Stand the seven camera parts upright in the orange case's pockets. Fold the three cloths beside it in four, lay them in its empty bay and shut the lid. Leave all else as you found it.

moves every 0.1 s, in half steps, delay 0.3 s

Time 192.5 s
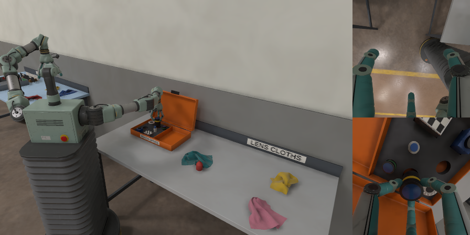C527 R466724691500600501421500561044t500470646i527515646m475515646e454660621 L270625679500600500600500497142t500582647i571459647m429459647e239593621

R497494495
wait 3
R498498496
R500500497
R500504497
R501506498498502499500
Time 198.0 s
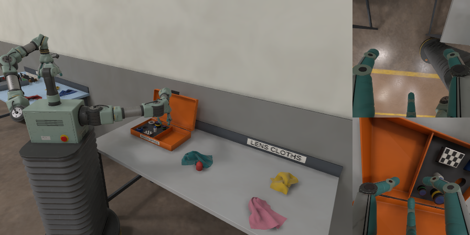C527 R486715654500600500440500580057t500463646i532518647m468518647e473656584 L270625679500600500600500497142t500582647i571459647m429459647e239593621

R565494370500526500500
R565494370500526500500
R565494370498526499500
R564494369498526499500e496502412
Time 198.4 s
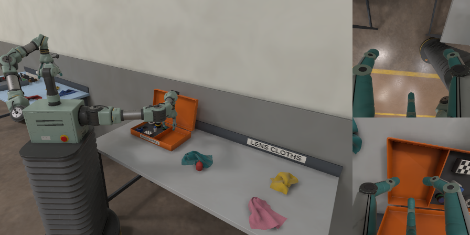C527 R497714634500600500452500588057t500463646i532518647m468518647e475655566 L270625679500600500600500497142t500582647i571459647m429459647e239593621

R564494369498526499500e493502415
R564494369500526500500e490504420
R565494370500526500500e488502429
R564494369500526500500e487500436
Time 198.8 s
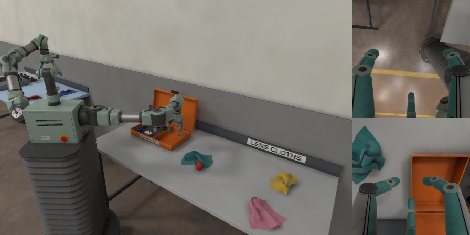C527 R507714614500600500465500594057t500463646i532518647m468518647e475655551 L270625679500600500600500497142t500582647i571459647m429459647e239593621

R564494369500526500500e487500443
R564494369500526500500
R565494370500526500500
R565494370498526499500
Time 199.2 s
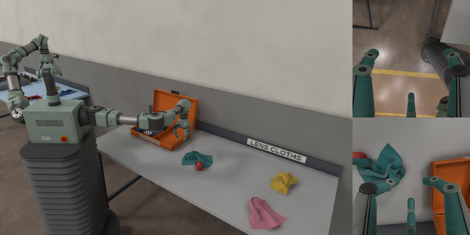C527 R518713594500600500478500598057t500463646i532518647m468518647e473655540 L270625679500600500600500497142t500582647i571459647m429459647e239593621

R564494372498524499500
R563494373500524497500
R555496383501524498500e499502494
R548500398501520498500
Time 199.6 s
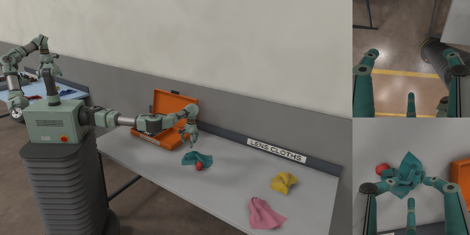C527 R528713574500600500492500600057t500463646i532518647m468518647e471654534 L270625679500600500600500497142t500582647i571459647m429459647e239593621

R533516427500514500500
R521532455498508499500
R510538478
R504534488498502499500
